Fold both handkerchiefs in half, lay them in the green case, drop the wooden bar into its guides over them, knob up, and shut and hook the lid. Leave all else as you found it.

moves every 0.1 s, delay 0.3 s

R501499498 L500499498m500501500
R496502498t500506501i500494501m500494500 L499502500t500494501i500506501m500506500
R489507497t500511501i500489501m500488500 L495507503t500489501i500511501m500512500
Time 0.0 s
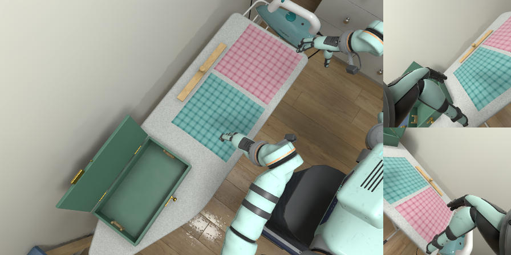C576 R593706361500600500418500557080t513490603i518589604m503590605e677697362 L531708289500600500583500444080t513510603i518411604m503410605e520680208

R478516494500501500500t500511501i500488501m500488500 L490515507500501500500t500488501i500512501m500512500
R468524492t500512500i500489500m500488500 L485523510t500488500i500511500m500512500
R463527492501501501500t500511500i500489500m500488500 L482527512501501500500t500489500i500511500m500512500
R463528491t500502500i500500499m500499500 L482527512501501501500t500499500i500501500m500501500
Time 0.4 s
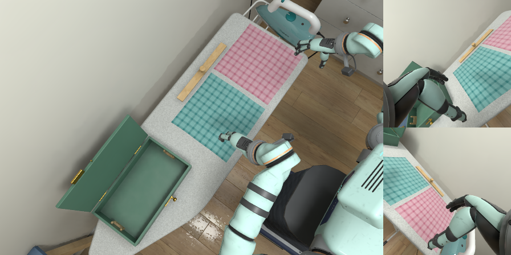C576 R590709361500600499418500557071t513497605i518581606m503582605e674699363 L529711290500600500582500443071t513503605i518419606m503418605e520681209

R464527491t500513500i500493500m500495500 L484526511501501501500t500487499i500508499m500505499
R465526491501501501500t500502500i500498500e466511504 L485525511501501501500t500497500i500502500m500503500
R464525491t500504500i500495500m500495500e467505501 L485525512501501501500t500496500i500504500m500505500
R463525491500501501500t500506499i500495499e466504499 L483524512501501501500t500492499i500506500m500503500
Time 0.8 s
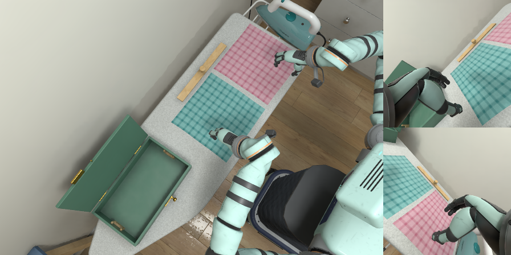C576 R575720358500600500419500558051t513507605i518571605m503571605e659705369 L522722295500600500582500442051t513493605i518429606m503429605e516690212

R461525491500501501500t501522496i500485498m500493499e463505497 L482523513501502500500t501478496i500515498m500507499
R459524491501501501500t500505500i500496500m500497500e461507495 L481523513t500494500i500504500m500503500
R461523492501501502500t500494501i500503501m500499500e463506493 L483522513501501501500t500507500i500496500m500499500
R466522492i500508501m500502500e469506493 L485521511501501501500t499513502m500497501
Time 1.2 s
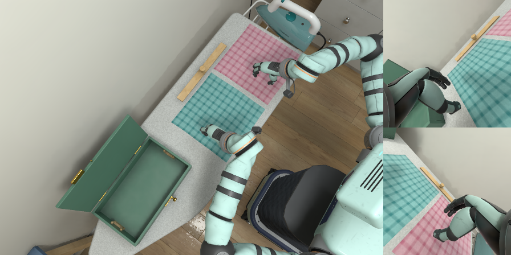C576 R557734354500600500420500560040t513514604i518566605m503568605e645708369 L514735302499600500580501441038t513485604i518435605m504433605e513700215

R474522494500501501500t500492500m500502500e474506493 L489522509
R481522496e482508495 L492521506
R490522497 L496521503
R497522499 L499522500
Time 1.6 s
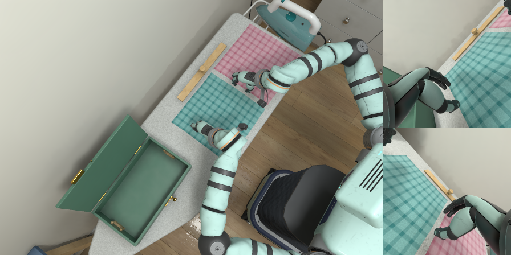C576 R540745351500600501420499561039t513514605i518566605m503566605e629710367 L506745308499600501579501439039t513486604i518435605m503434605e512709219

R500517500 L501517499
R501512499 L501512499
R502506499 L501506499
R501501499 L501501499500501500500
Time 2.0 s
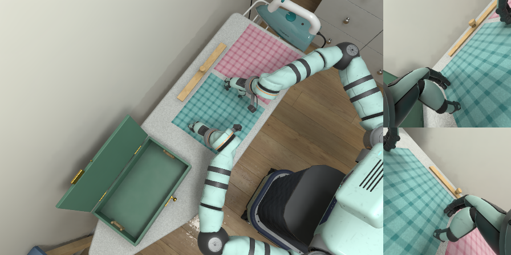C576 R536755351499600501421499561042t513512604i518567605m503567605e624714366 L504755310499600501579501439041t512488605i518434605m503433606e512715220

hold
hold
R500502500t500499501 L500502499t501502500
R501503500 L500503499
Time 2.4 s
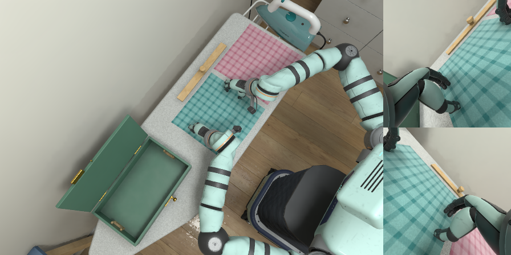C576 R536758351499600501421499561041t513513604i518567605m503567605e624716366 L504757310499600501579502438041t512487605i518434605m503433606e512717220

Rt500506500i500494500m500495500 Lt500493500i500505500m500506500
R500504500t500511500i500489500m500489500 Lt500488500i500511500m500512500
Rt500511500i500488500m500488500 L500503500i500512500m500513500
Rt501503500i500494500m500494500 Lt500498499i500504500m500504499
Rt501513498i500494498m500498499 Lt501486497i500506498m500503498
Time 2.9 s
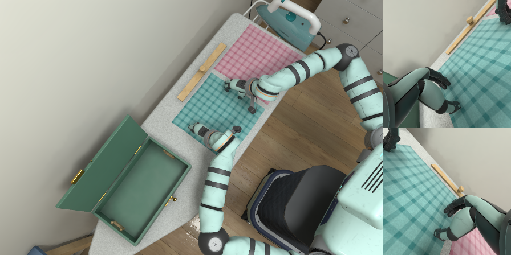C576 R536758350499600501421499561039t513514604i518566605m503566605e624716366 L504757309499600501579502438040t513487604i518434605m504434606e512717220

Rt502524494i499488496m500495498 Lt502475493i499512496m500506497
Rt503531490i499484494m500492497 Lt503468490i499516494m500509497
Lt503475491i499512496m500507498
Rt503516493i500492497m500494498 Li500507498m500505499
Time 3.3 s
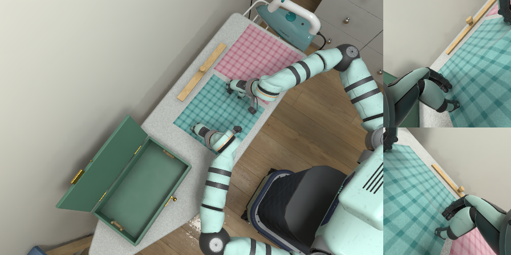C576 R537758350499600500421499561027t512516605i518555605m503556605e624716366 L505758309499600501579501438027t512484604i518444605m504444605e512718220

Ri500492497
Rt502514494i500491497m500496499 Lt502486494i500509497m500503500
Rm500495499 Lt502487495m500503500
Rt502512495i500491497 Lt501490496i500508497
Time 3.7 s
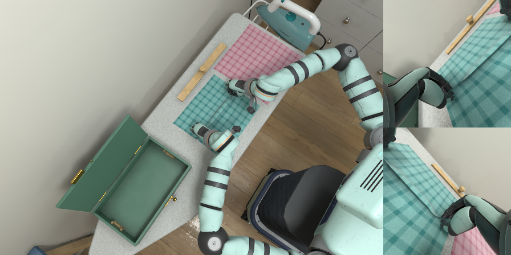C576 R536758351499600501421499561000t513535601i517545602m503550602e624716366 L504758310499600501579502438000t513465601i517453602m504452602e512718220

Rt501509497i500494498m500497500 Lt501494499i500506499m500500501
Rt501505499i500496500m500498501 Lt500498500i500504500
Rt500502500i500498500m500499501 Lt500501501i500502500m500499501
Rt500500501i500499501 Lt500501501i500501500m500499501
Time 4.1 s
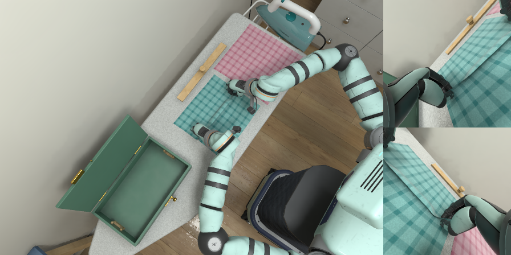C576 R536758351499600501421498561000t513535601i517545603m503549603e624716366 L504758310499600501579502438000t513463601i517453603m503454603e512718220

Rt500499501i500500501 Lt500502501
Rm500500501 Lt500502501i500499501m500499501
Rt500498501i500501501 Lt500503501m500498501
Lt500504501i500498501
R501502500t500503499i500498499m500498500 Lt500498500i500501500m500500501
Rt501509497i500495498m500496499 L501501500t501492497i500505498m500502499
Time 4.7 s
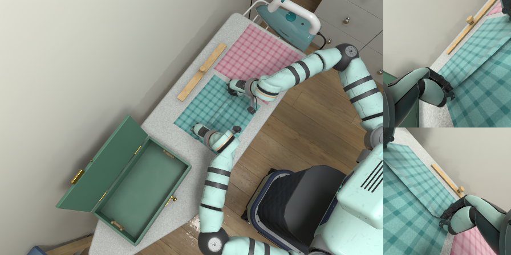C576 R536758351498600501421498561001t513533603i518545604m503549604e624716366 L504758310499600501579502438000t513466603i517454604m504453604e512718220

R501501500t502513495i499492496m500495498 L501500500t501488496i500508497m500503499
R502500500 L501499500m500504499
R502499500 L501498499
R501498500 L501497499t501488495
R501492499t502512495m501496499 L501492499i499509497m500502499
R502484499 L502484499t501488495
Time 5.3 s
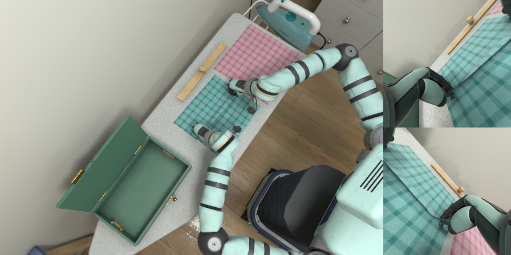C576 R536758351499600501421498561000t513534603i517545604m503547604e624716366 L504758310499600501579502438000t513465603i518454604m503455603e512717220

R504473497 L504473497
R506463495499500499500t502512495 L506462495499500499500i499510496m500502499
R508457493 L508458493
R510457492 L510458492
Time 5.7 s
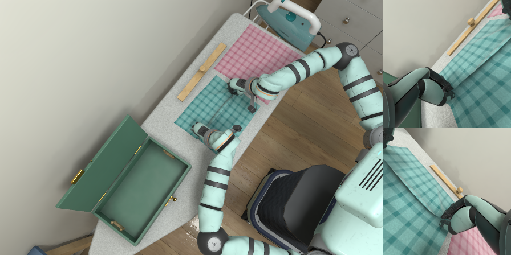C576 R536755351499600501421499561000t513534603i517545604m504546604e625714366 L504755310499600501579502438000t513465603i518454605m503456603e512716220

R513459490i500491496 L514459489
R516461487 L517461487
R516467487 L516467487
R513476490 L513476489
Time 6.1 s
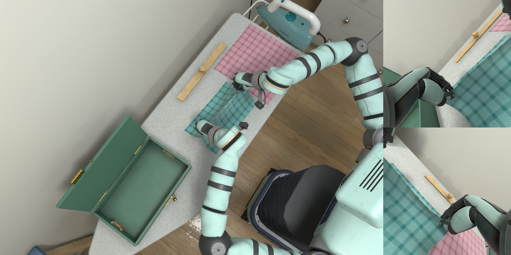C576 R539740349499600500421500561000t513534603i517545604m504546604e626704365 L507740308500600500579501438000t513465603i517454605m503456603e513705219

R506490495 L506490495
R499503500 L498503501
R492515506 L492515506
R487523510e490518502 L487523510
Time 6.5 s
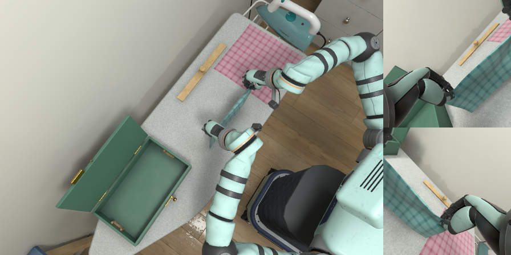C576 R546724343499600500421500561000t513534603i517545604m504546604e629696364 L514724302500600501579501438000t513465603i517454605m503456603e515696216

R485526512e489521502 L485527512
R483526512 L484526512
R483525512 L483525512
R483525513 L482525512
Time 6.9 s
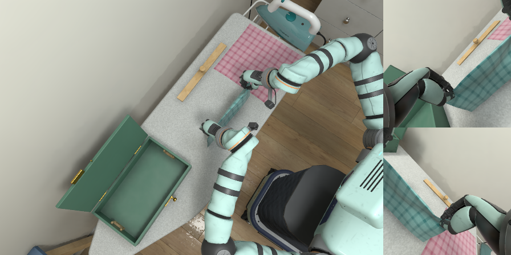C576 R543730346500600500421500561000t513534603i517545604m504546604e628700364 L511730305500600500579500438000t513465603i517454605m503456603e514700218

R481524514 L481524513
R480524515 L481524515
R480523515e485512495 L480523515
R480522515e484510494 L479521515
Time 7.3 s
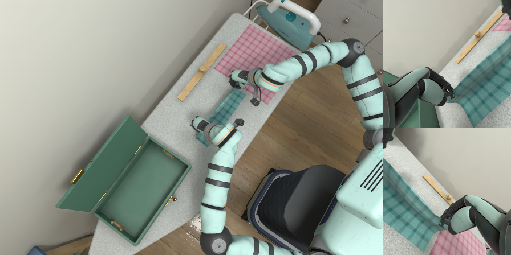C576 R535742352500600500421501561000t513534603i517545604m504546604e623707364 L503741311500600500579500439000t513465603i517454605m503456603e513708222

R483517513 L482517512
R488512509 L488512509
R493506505t501510496i500493497m500498498 L494506505t501490496i500508497m501501500
Rt500501500i500500499m500503500 L498501501t500500499i500500499m500495501
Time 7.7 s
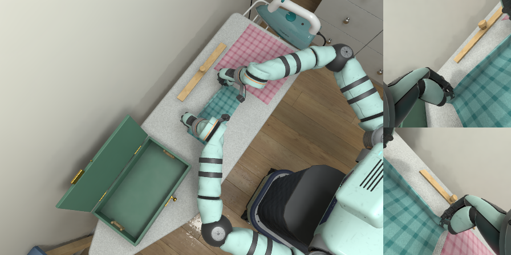C576 R525752359501600499421501561000t513534603i517545604m504546604e617712363 L494752318500600500579499438000t513465603i517454605m503456603e515716229

Rt500491502i501508501m500508501 Lt500509501i501493500m500490501
Rt500488502i500509501m500509501 Lt500512502i500491501m500489502
Rt500488502i500509501 Lt500512502i500491501m500492501
Rt500494500 Lt500507501
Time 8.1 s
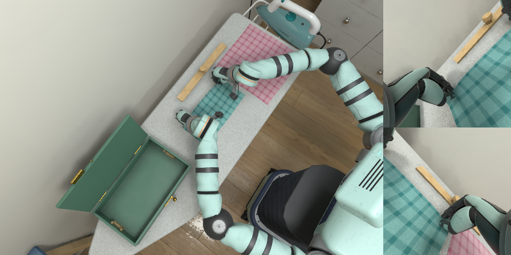C576 R522756362500600500421500561000t513535603i517546604m504547604e615715361 L490756321500600500579500438000t513465603i517454605m504455604e516718232

Rt500498500i500502500 Li500498500
Lt499500500m500501500
R502494499t500494500i500505500m500505500 L502494498t500505500i500495500m500495500
R502487498t500489500i500510500m500511500 L503487497t500511500i500489500m500489500
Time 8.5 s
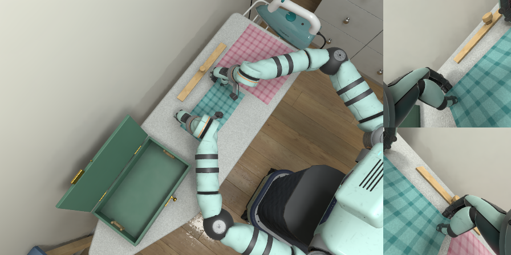C576 R522756362500600500421500561019t513523605i517555605m504555605e615715361 L490756321500600500579500438019t513476604i517445605m503445605e516719232

R504481496i500510500 L505481496
R508480494 L507479495
R511482495 L510482495
R514487497 L514487496
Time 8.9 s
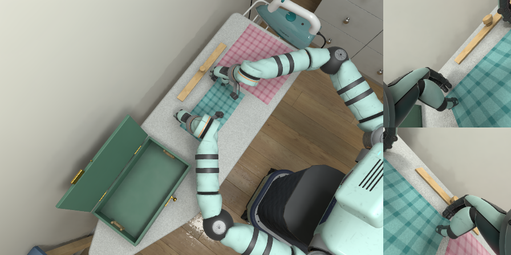C576 R522754362500600500421500561028t513519604i517560605m504560605e615713361 L490754321500600500579500438028t513481604i518440605m503440605e516717231

R517491499 L517491499
R520492502 L520492502
R523493504 L524493504
R526493506 L528494505
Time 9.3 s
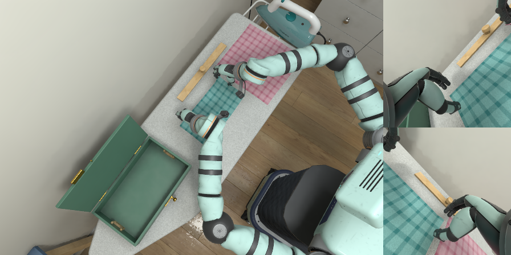C576 R525747360500600500421500561041t513513604i517566605m504567605e618709363 L493747319500600500579501438041t513488604i518433605m503434605e516714230

R530494508 L531494507
R534495510 L533494509
R537495512 L537495512
R539496514 L540496514
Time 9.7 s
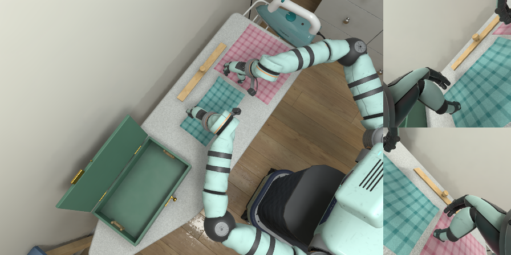C576 R536744362499600500421499561042t513512604i517567605m504567605e628707366 L504745321499600500579501438042t513488604i518433605m503433605e517711232

R543497516500500499500 L543497515500499500500
R545497517 L546497516
R540497515 L540497514
R530498510 L530498510
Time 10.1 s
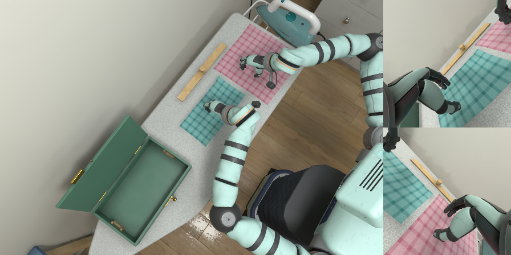C576 R552743368499600500421499561042t513512604i517567605m504567605e645706369 L520743327499600500579501438042t513488604i518433605m503433605e521708239

R517498505 L517499505
hold
L500499498
R500499499
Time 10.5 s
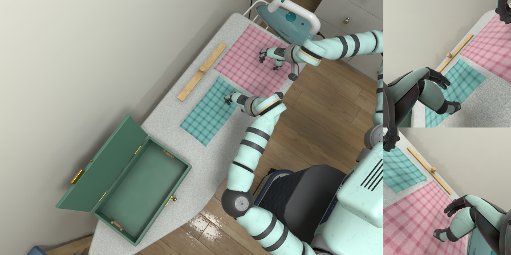C576 R568743374499600500421499561042t513512604i517567605m504567605e662703368 L536743333499600500579501439042t513488604i518433605m503433605e529705248

hold
hold
R501497498 L501497498
R501497498 L501496498
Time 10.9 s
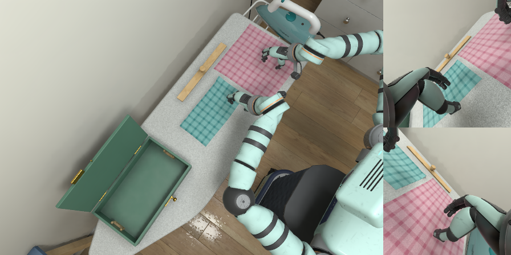C576 R570743375500600500421500561042t513512604i517567605m504567605e664703367 L539743334500600500579500439042t513488604i518433605m503433605e530705249

R501497498 L501497497
hold
hold
hold
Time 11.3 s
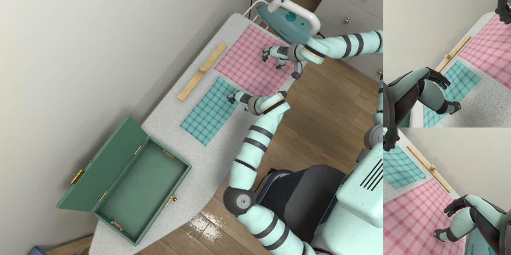C576 R571743375500600500421500561042t513512604i517567605m504567605e664703367 L539742334500600500579500439042t513488604i518433605m503433605e530705249

B504495500
B512484500
B520473500
B524468500
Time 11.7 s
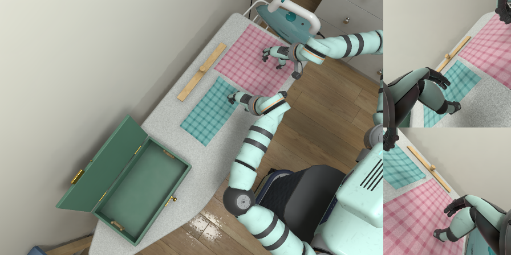C576 R571742375500600500421500561042t513512604i517567605m504567605e664703367 L539742333500600500579500439042t513488604i518433605m503433605e530704249

L501500505 B522470500
B515479500
hold
hold
